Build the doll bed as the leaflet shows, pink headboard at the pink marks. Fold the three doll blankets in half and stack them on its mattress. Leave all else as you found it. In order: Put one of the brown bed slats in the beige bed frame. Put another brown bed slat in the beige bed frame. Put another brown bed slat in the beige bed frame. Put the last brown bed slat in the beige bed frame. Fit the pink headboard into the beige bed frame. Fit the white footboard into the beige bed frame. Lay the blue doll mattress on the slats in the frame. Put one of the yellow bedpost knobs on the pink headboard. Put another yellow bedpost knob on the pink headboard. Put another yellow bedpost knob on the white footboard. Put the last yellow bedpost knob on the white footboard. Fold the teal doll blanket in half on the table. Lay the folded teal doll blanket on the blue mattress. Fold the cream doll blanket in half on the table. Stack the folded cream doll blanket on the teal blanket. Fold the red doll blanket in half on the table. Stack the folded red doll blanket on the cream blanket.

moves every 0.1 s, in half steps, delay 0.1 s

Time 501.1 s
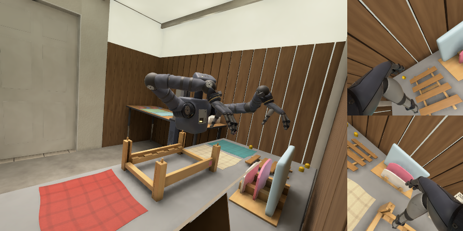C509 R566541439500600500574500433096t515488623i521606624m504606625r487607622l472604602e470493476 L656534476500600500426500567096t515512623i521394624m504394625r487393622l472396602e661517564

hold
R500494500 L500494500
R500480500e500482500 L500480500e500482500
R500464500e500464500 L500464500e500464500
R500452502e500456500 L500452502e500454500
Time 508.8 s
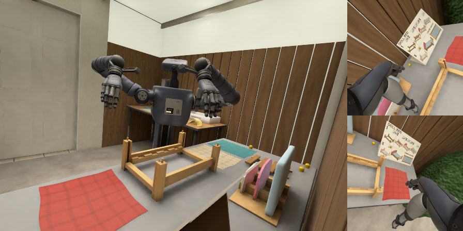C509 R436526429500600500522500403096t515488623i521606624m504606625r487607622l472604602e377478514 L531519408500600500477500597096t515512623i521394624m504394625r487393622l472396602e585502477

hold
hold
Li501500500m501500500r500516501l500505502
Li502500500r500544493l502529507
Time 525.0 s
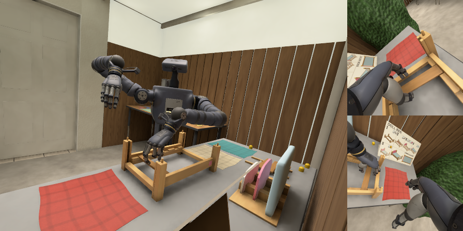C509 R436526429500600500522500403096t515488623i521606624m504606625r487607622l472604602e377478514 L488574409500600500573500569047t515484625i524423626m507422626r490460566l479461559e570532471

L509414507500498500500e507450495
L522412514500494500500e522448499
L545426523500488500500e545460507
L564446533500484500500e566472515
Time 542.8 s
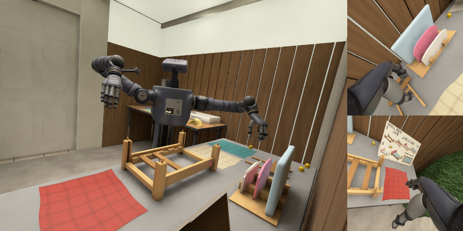C509 R436526429500600500522500403096t515488623i521606624m504606625r487607622l472604602e378478514 L630554465500600500455500589042t515482625i524426626m506425625r490460566l479461559e639520564

L590526480500480500500
L590526478500480498500
L590526478500480498500
L592526477498482498500
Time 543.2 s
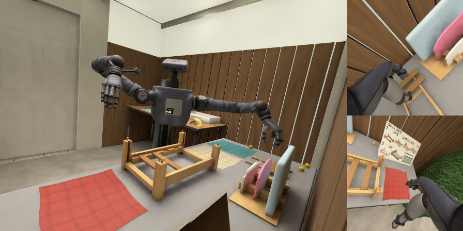C509 R436526429500600500522500403096t515488623i521606624m504606625r487607622l472604602e378478514 L651560461499600501442499581042t515482625i524426626m506425625r490460566l479461559e639522560

L590530478498482498500
L580544479500482498500e502512466
L568558480500486498500e501510470
L543566487500490498500
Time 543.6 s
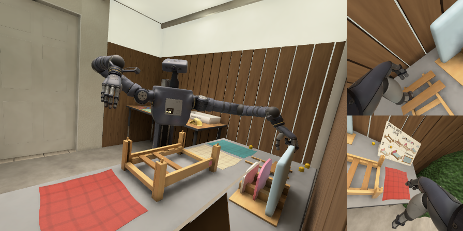C509 R436526429500600500522500403096t515488623i521606624m504606625r487607622l472604602e378478514 L669568456499600500432499573042t515482625i524426626m506425625r490460566l479461559e640525553

L517568494
L504562498
L500550498
L500536500
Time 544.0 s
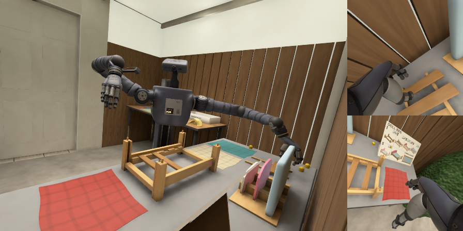C509 R436526429500600500522500403096t515488623i521606624m504606625r487607622l472604602e378478514 L674582455500600501430500571042t515482625i524426626m506425625r490460566l479461559e639527551

L500522500
L498510500
hold
L500500500
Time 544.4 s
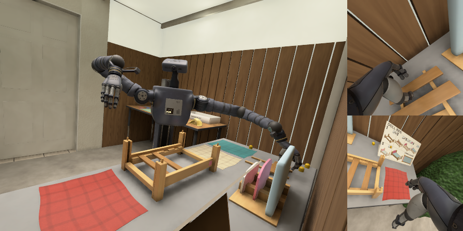C509 R436526429500600500522500403096t515488623i521606624m504606625r487607622l472604602e378478514 L673586455500600500430500571042t515482625i524426626m506425625r490460566l479461559e639528551

hold
hold
L500504500
L500510500
L500518500
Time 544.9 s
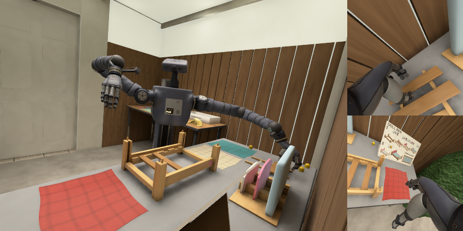C509 R436526429500600500522500403096t515488623i521606624m504606625r487607622l472604602e378478514 L674587455500600500430500571042t515482625i524426626m506425625r490460566l479461559e639528551

L500522500
L500522500
L500520500
L500516500
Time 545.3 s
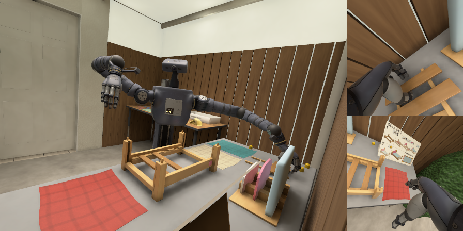C509 R436526429500600500522500403096t515488623i521606624m504606625r487607622l472604602e378478514 L674592455500600500430500571042t515482625i524426626m506425625r490460566l479461559e639529550

L500510500
L500506500
hold
hold
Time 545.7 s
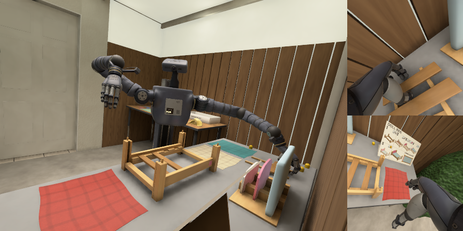C509 R436526429500600500522500403096t515488623i521606624m504606625r487607622l472604602e378478514 L674593455500600500430500571042t515482625i524426626m506425625r490460566l479461559e639530550

hold
Lt500494500i500506500m500505500
hold
Lt500494500i500506500m500505500
Lt500495500i500506500m500505500
Lt500495500i500506500m500505500
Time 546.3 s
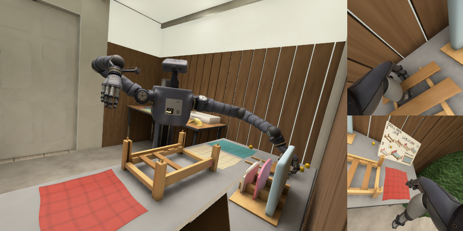C509 R436526429500600500522500403096t515488623i521606624m504606625r487607622l472604602e378478514 L674593455500600500430500571030t515476625i524432626m506430625r490460566l479461559e639530550

Lt500500499i500501500m500505500
Lt500496499i500503499m500501500
Lt501490498i499505499m500502499r500500498l500499499
Lt501484497i499508498m500504498r500500497l501500497
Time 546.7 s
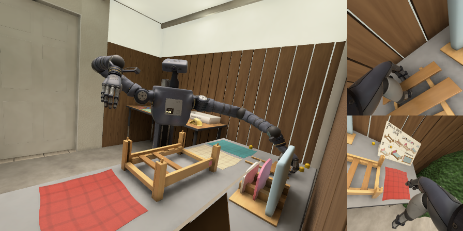C509 R436526429500600500522500403096t515488623i521606624m504606625r487607622l472604602e378478514 L674593455500600500430500571028t515476625i524434626m506433626r490460566l479461559e639530550

Lt502483496i499509498m500506498r500500497l501500497
Lm500507497r500500497l501500497
Lr500500497l500500497
Li498510497r500500497
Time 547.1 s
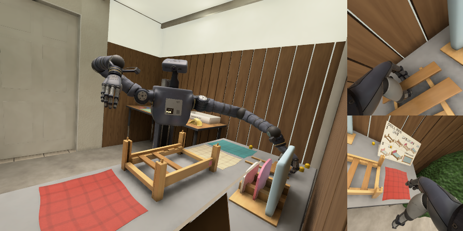C509 R436526429500600500522500403096t515488623i521606624m504606625r487607622l472604602e378478514 L674593455500600500430500571026t515474625i524434626m506433625r490460562l479461556e639530550

Lr500500497l500500498
hold
L500492500r500499497l500499498
L500478500
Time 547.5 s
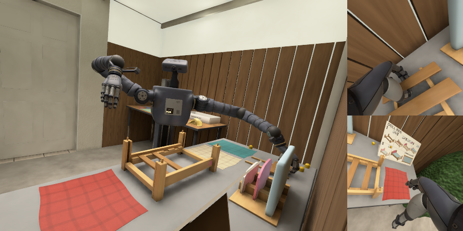C509 R436526429500600500522500403096t515488623i521606624m504606625r487607622l472604602e378478514 L674593455500600500430500571025t515474625i524435626m506434625r490460559l479461553e639530550

L500458500
L498438502
L487424506500504500500i499509498r499499499l500499499
L467422514500508500500
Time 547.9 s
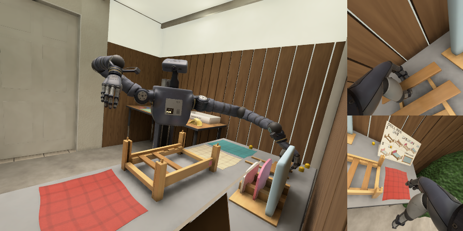C509 R436526429500600500522500403096t515488623i521606624m504606625r487607622l472604602e378478514 L673583455500600500430500571025t515474625i524435626m506434625r490459557l479460552e639527552

L446426520500512502500
L431438526500514502500i499509497r500498499l500499500
L421448529500518500500
L419452531500518500500
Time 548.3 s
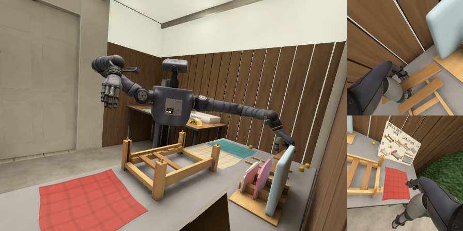C509 R436526429500600500522500403096t515488623i521606624m504606625r487607622l472604602e378478514 L661568460500600500437500578025t515474625i524435626m507434625r490458556l478459551e639522561

L419454529500518502500
L419454527500520502500
L414456526502520502500
L412458520502522502500
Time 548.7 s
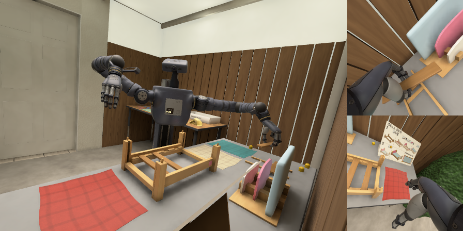C509 R436526429500600500522500403096t515488623i521606624m504606625r487607622l472604602e378478514 L643558466500600500449501586025t515474625i524435626m507434625r490457556l478458551e638519568

L409462514500524502500
L406468507500526502500
L405474501500528500500
L405478493500530500500
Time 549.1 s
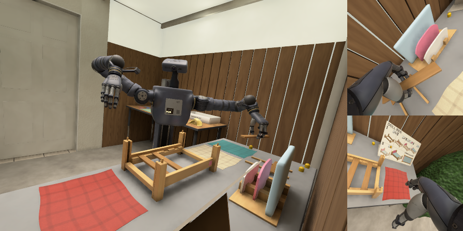C509 R436526429500600500522500403096t515488623i521606624m504606625r487607622l472604602e378478514 L623550469500600500465500594025t515474625i524435626m507434625r490457556l478458551e638519567

L404482487500530502500
L403488481502530502500e509510439
L404492475502532502500e506508429
L406496471500532500500e503508425
